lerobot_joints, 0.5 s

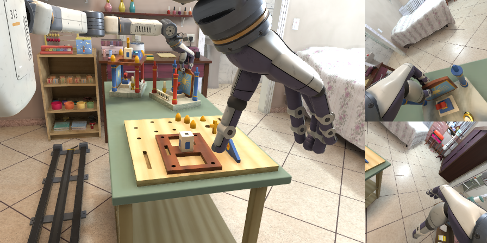R joints 5 110 -2 116 -89 51 -149, 484 -419 287, 0 0 -100, 100 0 0, 96, tips 15 -12 123, 21 106 124, 4 106 125, -13 107 122, -28 104 102. L joints 76 58 -73 50 71 -53 18, 677 600 142, 0 0 -100, -92 -39 0, 4, tips 15 -34 125, 24 -52 126, 6 -54 126, -10 -41 59, -22 -40 54. Torso joints 672. Base. Camera 294 -704 439, 26 89 -38, 96 -26 5
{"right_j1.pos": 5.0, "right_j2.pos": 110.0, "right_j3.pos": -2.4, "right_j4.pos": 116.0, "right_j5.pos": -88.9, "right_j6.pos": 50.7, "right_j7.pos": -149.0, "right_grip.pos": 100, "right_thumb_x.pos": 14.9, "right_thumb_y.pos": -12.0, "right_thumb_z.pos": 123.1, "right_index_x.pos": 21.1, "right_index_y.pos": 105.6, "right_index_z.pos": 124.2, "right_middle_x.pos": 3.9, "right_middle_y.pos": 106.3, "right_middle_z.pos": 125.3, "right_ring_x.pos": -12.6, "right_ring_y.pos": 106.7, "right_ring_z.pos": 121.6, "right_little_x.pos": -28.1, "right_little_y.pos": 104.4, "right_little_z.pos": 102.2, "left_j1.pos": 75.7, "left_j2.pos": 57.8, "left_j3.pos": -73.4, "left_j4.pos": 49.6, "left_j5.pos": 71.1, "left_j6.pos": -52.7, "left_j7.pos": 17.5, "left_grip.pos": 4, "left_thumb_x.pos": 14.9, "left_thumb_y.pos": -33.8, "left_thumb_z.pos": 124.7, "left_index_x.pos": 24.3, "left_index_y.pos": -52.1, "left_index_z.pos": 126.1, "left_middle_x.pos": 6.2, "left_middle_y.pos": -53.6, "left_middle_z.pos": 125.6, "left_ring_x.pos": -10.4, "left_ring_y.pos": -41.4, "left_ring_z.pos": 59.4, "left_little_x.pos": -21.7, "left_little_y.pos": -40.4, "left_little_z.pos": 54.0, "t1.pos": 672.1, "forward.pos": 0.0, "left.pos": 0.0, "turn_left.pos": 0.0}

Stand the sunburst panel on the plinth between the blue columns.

{"right_j1.pos": 4.9, "right_j2.pos": 110.1, "right_j3.pos": -2.4, "right_j4.pos": 116.0, "right_j5.pos": -88.9, "right_j6.pos": 50.7, "right_j7.pos": -149.0, "right_grip.pos": 100, "right_thumb_x.pos": 14.9, "right_thumb_y.pos": -12.0, "right_thumb_z.pos": 123.1, "right_index_x.pos": 21.1, "right_index_y.pos": 105.6, "right_index_z.pos": 124.3, "right_middle_x.pos": 3.9, "right_middle_y.pos": 106.3, "right_middle_z.pos": 125.3, "right_ring_x.pos": -12.6, "right_ring_y.pos": 106.7, "right_ring_z.pos": 121.6, "right_little_x.pos": -28.1, "right_little_y.pos": 104.3, "right_little_z.pos": 102.2, "left_j1.pos": 74.8, "left_j2.pos": 58.1, "left_j3.pos": -73.4, "left_j4.pos": 50.2, "left_j5.pos": 71.0, "left_j6.pos": -52.1, "left_j7.pos": 18.2, "left_grip.pos": 0, "left_thumb_x.pos": 15.3, "left_thumb_y.pos": -36.7, "left_thumb_z.pos": 124.2, "left_index_x.pos": 23.7, "left_index_y.pos": -50.9, "left_index_z.pos": 125.5, "left_middle_x.pos": 6.2, "left_middle_y.pos": -52.1, "left_middle_z.pos": 125.1, "left_ring_x.pos": -10.6, "left_ring_y.pos": -41.7, "left_ring_z.pos": 59.2, "left_little_x.pos": -21.3, "left_little_y.pos": -40.3, "left_little_z.pos": 54.0, "t1.pos": 672.1, "forward.pos": 0.0, "left.pos": 0.1, "turn_left.pos": 0.0}
